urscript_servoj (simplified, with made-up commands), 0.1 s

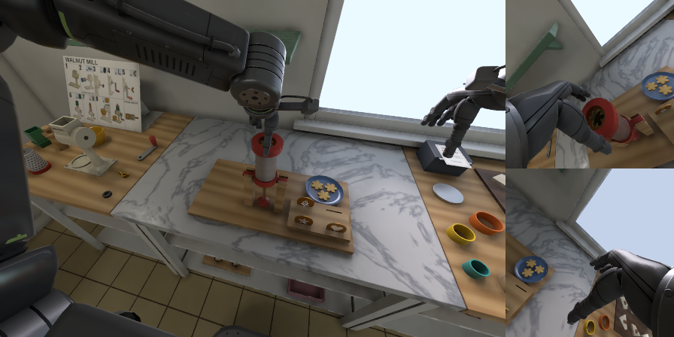R joints 142 57 -122 112 91 -69 53, 508 -241 1139, 0 0 -100, 100 0 0, 81, tips 13 -10 103, 18 89 104, 3 90 105, -11 90 102, -24 88 86. L joints 141 26 -126 116 89 -61 91, 493 75 1085, 0 -1 -100, -99 -10 0, 81, tips 12 9 103, 20 -88 104, 5 -88 106, -8 -34 55, -18 -33 50. Torso joints 687. Base. Head 14 46. Camera 131 18 1359, 68 17 -72, 25 -97 0
right: servoj([2.4812, 0.9889, -2.1260, 1.9632, 1.5801, -1.2107, 0.9332])
right: rq_move(0)
right: set_thumb([0.013, -0.010, 0.103])
right: set_index([0.018, 0.089, 0.104])
right: set_middle([0.003, 0.090, 0.105])
right: set_ring([-0.011, 0.090, 0.102])
right: set_little([-0.024, 0.088, 0.086])
left: servoj([2.4638, 0.4557, -2.2001, 2.0257, 1.5496, -1.0670, 1.5915])
left: rq_move(0)
left: set_thumb([0.012, 0.009, 0.103])
left: set_index([0.020, -0.088, 0.104])
left: set_middle([0.005, -0.088, 0.106])
left: set_ring([-0.008, -0.034, 0.055])
left: set_little([-0.018, -0.033, 0.050])
set_torso([0.687])
set_base([0.000, 0.000, 0.0000])
set_head([0.2506, 0.7963])

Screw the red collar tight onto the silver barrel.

right: servoj([2.4820, 0.9901, -2.1258, 1.9648, 1.5799, -1.2108, 0.9337])
left: servoj([2.4499, 0.4282, -2.2060, 2.0317, 1.5277, -1.0929, 1.6771])
left: rq_move(29)
left: set_thumb([0.012, 0.000, 0.104])
left: set_index([0.020, -0.080, 0.105])
left: set_middle([0.006, -0.084, 0.105])
set_base([0.000, 0.000, -0.0001])
